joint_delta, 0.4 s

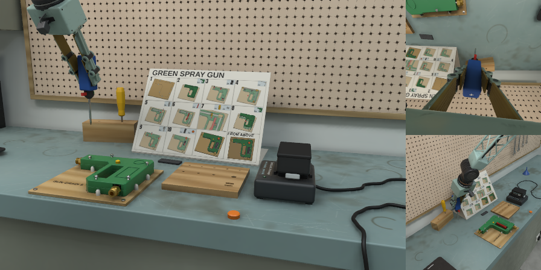R joints -20 40 98 -44 20 69, 954 250 250, 51 -7 -86, 17 99 2, 41. Torso joints 164. Camera -65 -395 349, 94 25 -24, 26 -97 1

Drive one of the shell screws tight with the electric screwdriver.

R479467578408582770490
